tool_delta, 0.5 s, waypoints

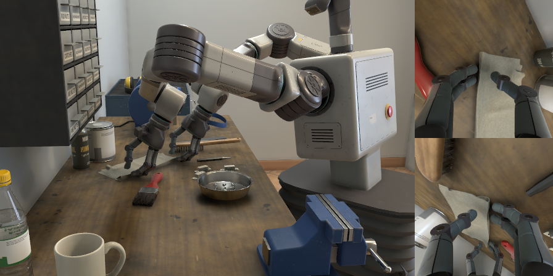R -100 424 1313, -53 85 -5, 71 41 -57, 25, tips 0 -21 145, 12 23 147, -12 20 146. L -221 423 1167, -50 86 -12, -73 -34 59, 24, tips 0 21 145, 12 -19 146, -12 -21 147. Camera 453, 0 27 96, 100 -1 0

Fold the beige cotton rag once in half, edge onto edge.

R482486455485495506505t500497500i500501500m500503500 L520510454508509503507t500504500i500497500m500498500
